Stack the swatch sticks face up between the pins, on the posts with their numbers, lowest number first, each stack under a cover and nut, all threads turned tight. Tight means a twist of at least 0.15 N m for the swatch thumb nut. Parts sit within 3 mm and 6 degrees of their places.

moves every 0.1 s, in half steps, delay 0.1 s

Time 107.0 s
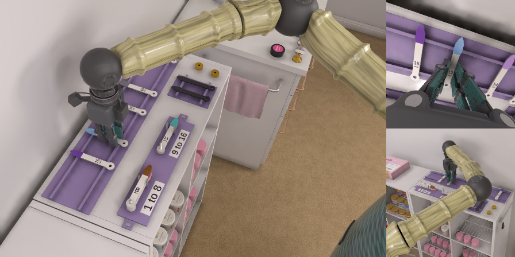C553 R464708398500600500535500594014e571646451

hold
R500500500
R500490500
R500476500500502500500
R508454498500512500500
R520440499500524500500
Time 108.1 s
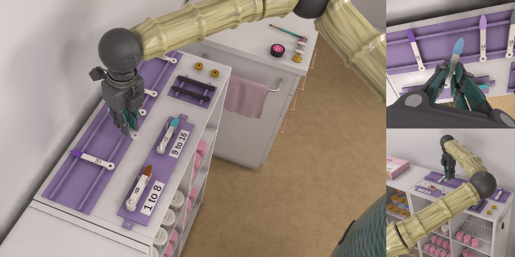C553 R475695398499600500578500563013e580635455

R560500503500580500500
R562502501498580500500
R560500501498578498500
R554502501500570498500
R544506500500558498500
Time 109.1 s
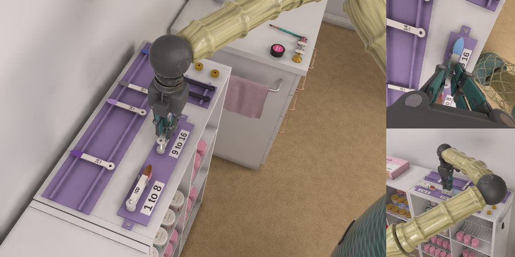C553 R499697399500600500594500465013e599627464

R500500500
hold
hold
hold
hold
R500502500
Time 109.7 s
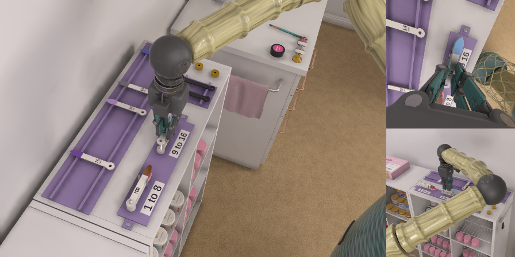C553 R499697399500600500594500465013e599627464

R500506500
R500510500
R500510500
R500510500
R500512498
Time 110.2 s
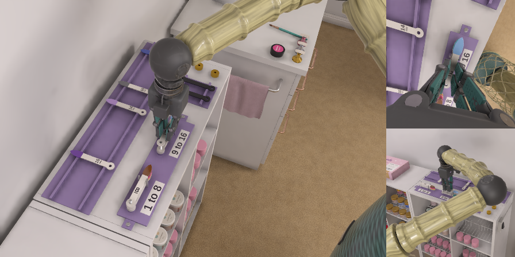C553 R499700399500600500594500465013e599627464

R500512498
R500510500
R500510500
R500512500
R500512498
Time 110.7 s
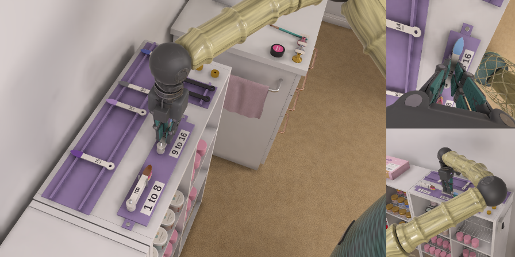C553 R499703399500600500594500465013e598629465

R500510498
R500510500e500510504
R500508500e500512504
R500504500
hold
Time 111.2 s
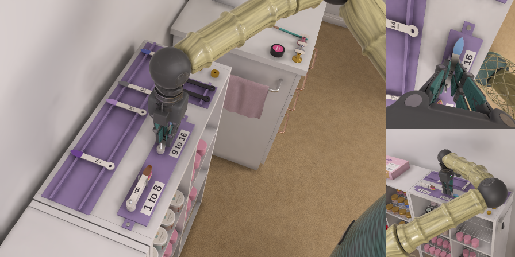C553 R499706399500600500594500465013e598631465

hold
R500500500500500500511
hold
hold
R500500498
R500496498
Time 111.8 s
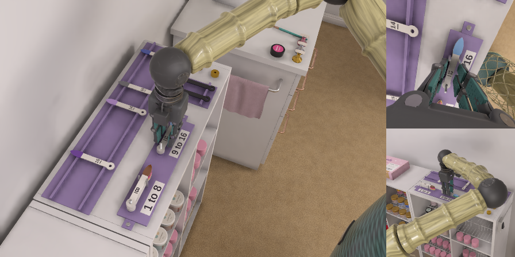C553 R499706399500600500594500465024e598631465

R500484500
R500472500
R500462500
R500460504500498500500
R497468518500488500500
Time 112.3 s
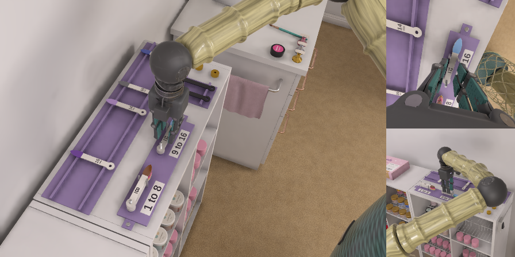C553 R499700399500600500594500465024e599628465

R496476540500476500500
R495484566500462500500
R493490586500450500500
R493496602500440500500
R492500610500436500500
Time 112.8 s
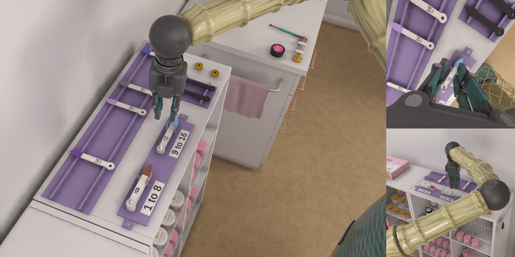C553 R498694413500600500600500492024e605629468

R492502612500434500500
R492500612502434500500
R490500612502432500500e521532517
R490500612502432500500
R490506612500434500500
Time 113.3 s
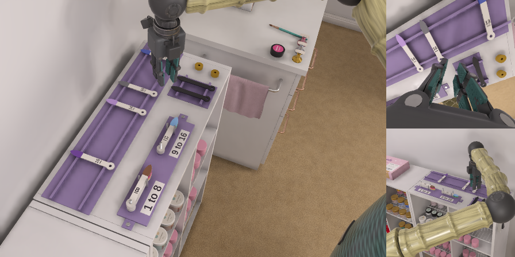C553 R495694444500600499585500552024e612638474

R490510608502436500500
R493520594502444502500
R494530576502454502500
R495538554502466500500
R494540532502478500500
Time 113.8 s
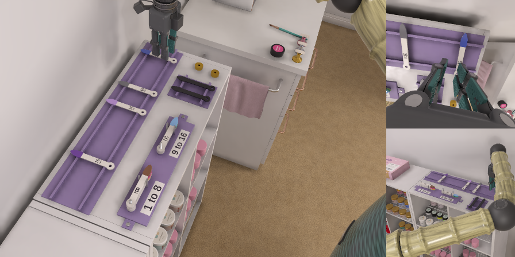C553 R494698471500600499545501589024e614644476

R495530514502490500500
R498514504502496500500
hold
hold
R500500498
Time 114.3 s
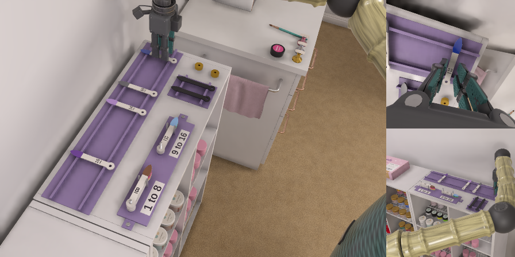C553 R493705476500600500535500594024e613647476

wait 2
R500508498
R500516498
R500514500
R500508500500500500495
R500504498
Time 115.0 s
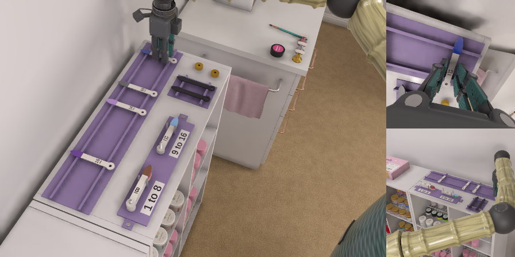C553 R493707476500600500535500593024e613648476

hold
hold
R500502498500500500481
hold
hold
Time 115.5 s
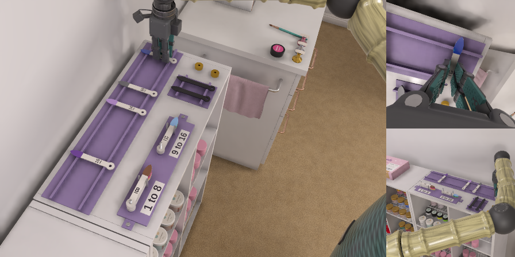C553 R493708476500600500536500593014e613649476

hold
R500500500
R500490500
R500476496
R501454482500510500500
R502440462500522500500
R503446438500536500500
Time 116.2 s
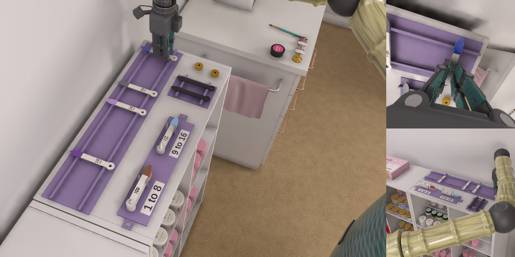C553 R493703474500600500538500592013e613646476

R506464416500548500500e500480496
R507484400500556500500
R508494392498564500500
R508498386498566500500
R508500384498566500500
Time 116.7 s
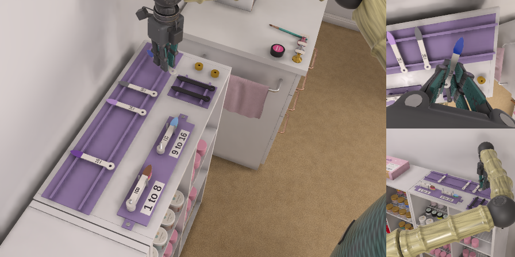C553 R495695451500600501576500565013e613639474

R508500386498568500500
R508500386498568498500
R508500386498566498500
R508502388500564500500e465480478
R507504400500558500500e467482478
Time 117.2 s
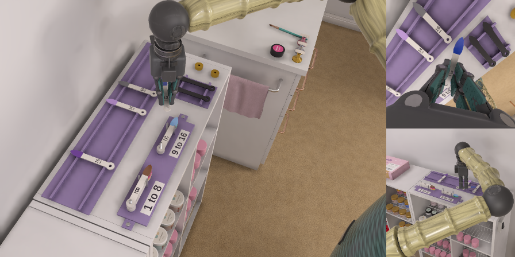C553 R497695420500600500600500507013e607632470

R506506416498550500500
R503510440498536500500
R502512462498522500500
R501508480498512500500
R501504490500506500500
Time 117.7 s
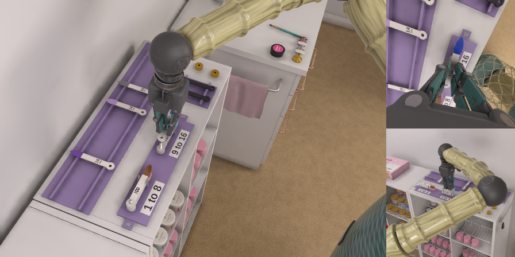C553 R499697400500600500594500467013e599628465

R500502496
hold
hold
hold
hold
hold
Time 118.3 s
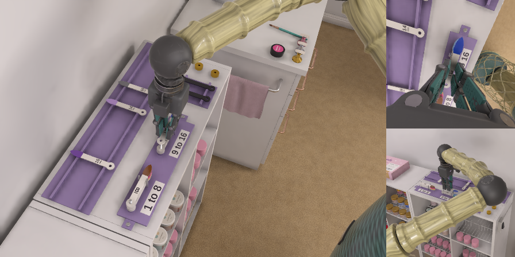C553 R499698399500600500594500465013e599628464

R500502500
R500504500
R500506498
R500510498
R500512500
R500510500
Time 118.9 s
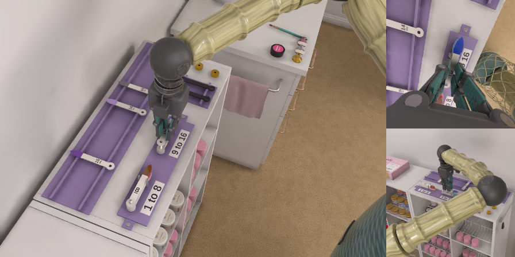C553 R499699399500600500594500465013e599628465

R500510500
R500512498
R500512498
R500510500
R500510500
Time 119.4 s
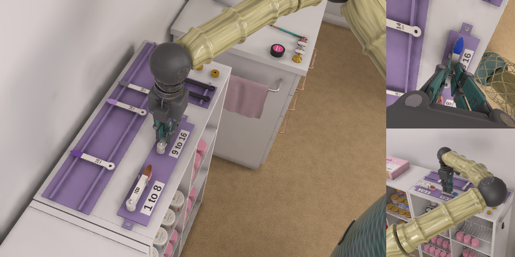C553 R499702399500600500594500465013e598630465

R500510500
R500510500
R500506500
hold
R500502498
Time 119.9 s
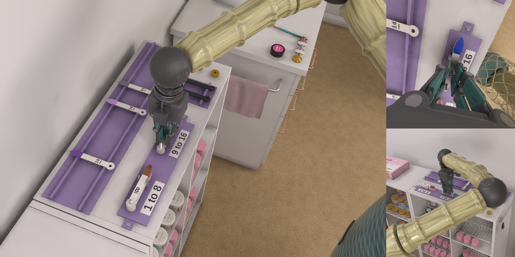C553 R499705399500600500594500465013e598631465

hold
hold
R500502500500500500511
hold
hold
hold
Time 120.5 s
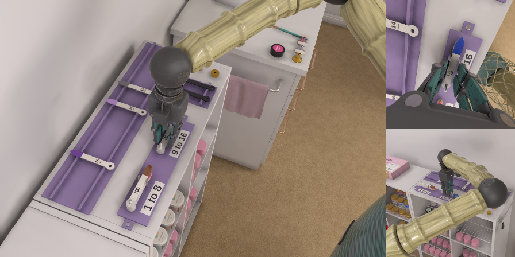C553 R499705399500600500593500465024e598631465

R500498498
R500490500
R500478500
R500466500
R498462500
R494466504500490500500
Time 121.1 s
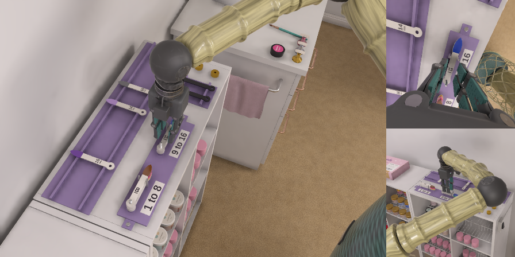C553 R499700399500600500593500464024e599629465

R487474511500478500500
R477482521500460500500
R468488528500446500500e488522501
R462494536500432500500
R458500542500424500500
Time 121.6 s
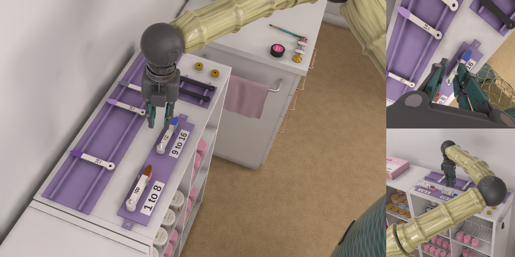C553 R493694404500600500600500499024e598629464

R456500544500422500500
R456502544500420500500
R456502544502420502500
R456508542502420502500
R460516538500428502500
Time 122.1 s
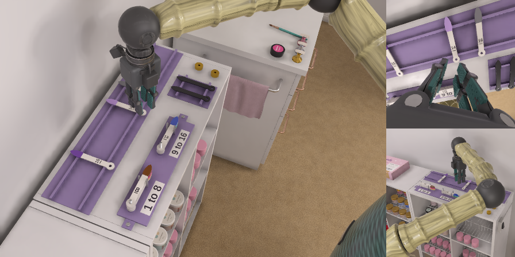C553 R481694417500600500574500567024e592636464

R466528532500438500500
R477538525502454500500
R483542513502470502500
R492534506500484502500
R496520504500492500500
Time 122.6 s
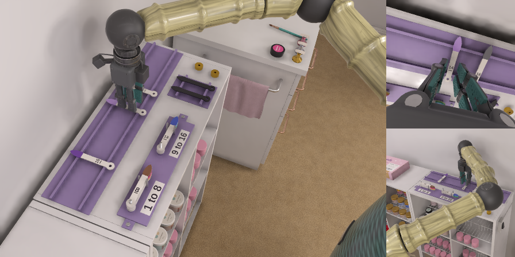C553 R474703423500600500537500593024e588644463

R500508502
hold
hold
hold
hold
R500508498e500510502
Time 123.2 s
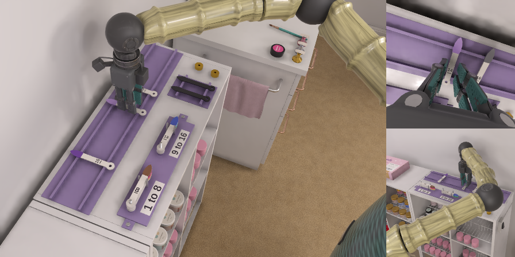C553 R474705424500600500535500594024e587645463

R500516498e498514502
R500516500e500510502
R500508500500500502495e502504502
Re502502502
hold
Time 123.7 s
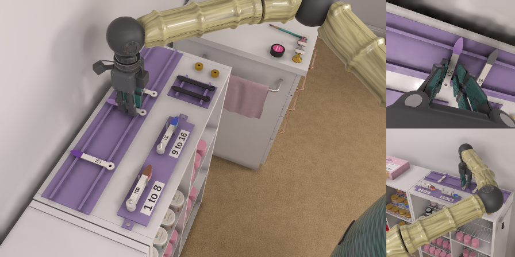C553 R474708424500600500535500594019e587647463

hold
R500502500500500500481
hold
hold
hold
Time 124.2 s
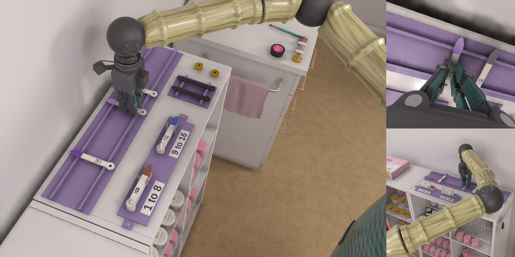C553 R474708424500600500535500594013e587647463

R498500498
R498490498
R500476498500502500500
R506454492500512500500
R515440485500526500500
R525448475500542500500
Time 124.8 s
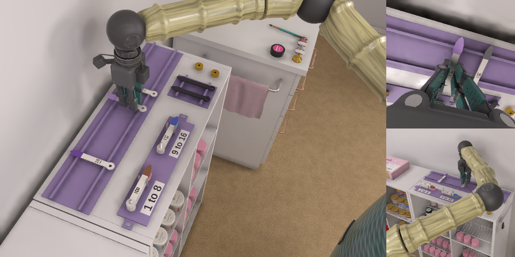C553 R475701423500600500541500591013e588644463

R532464470500558500500
R538484462500570498500
R542494458500576498500e518480505
R544500456500578500500e520484507
R544498456498580500500
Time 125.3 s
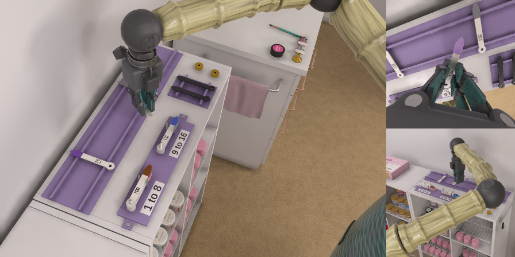C553 R484695413500600501586500551013e593636464

R544500456498580498500
R542502456498578498500
R538504462500570500500
R534506468500558500500
R523508477500542500500
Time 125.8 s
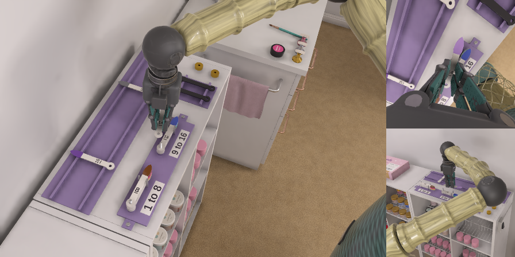C553 R496695402499600500599501483013e598629465

R515512485498528498500
R507510490498516498500
R502504496500506500500
hold
R500500498
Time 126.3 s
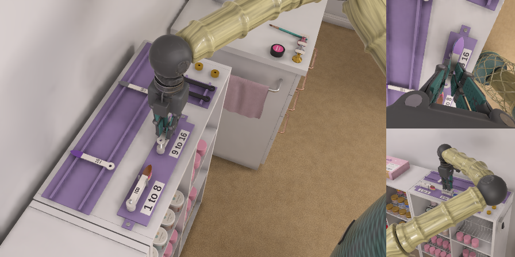C553 R499697399500600500594500465013e599627464

hold
R500500500
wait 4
R500502500
R500506500
R500510498
R500512498
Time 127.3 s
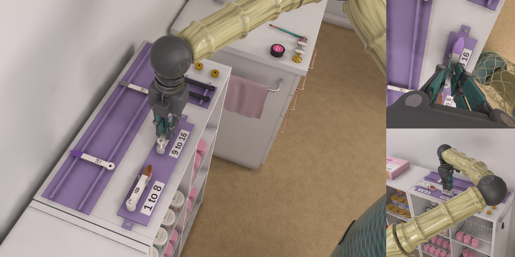C553 R499698399500600500594500465013e599628465

R500512500e500512504
R500510500
R500510500
R500510498
R500512498
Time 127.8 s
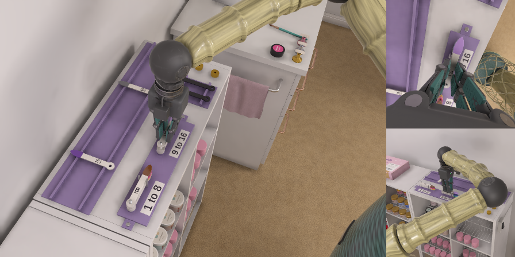C553 R499701399500600500594500465013e598630465

R500512500
R500510500
R500506500
hold
R500502498
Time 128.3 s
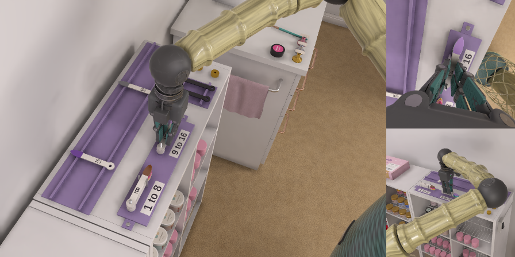C553 R499704399500600500594500465013e598631465

hold
hold
R500500500500500500511
hold
hold
hold
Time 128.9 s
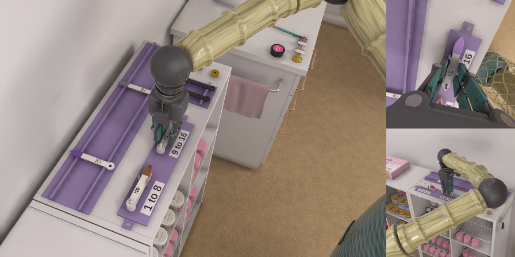C553 R499704399500600500594500465025e598631465

hold
R500494500
R500484500
R500472500
R498466498
R492466496500494500500
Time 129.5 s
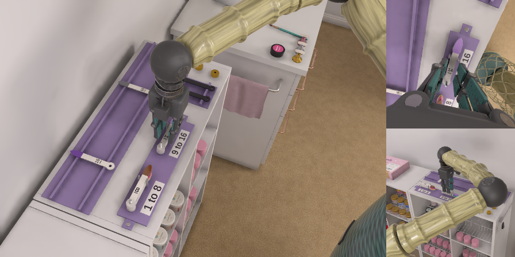C553 R499700399500600500594500465024e599629465

R482472491500482500500
R467482484500464500500
R451488477500448500500
R439494473500436500500
R432498468500426500500e436526467
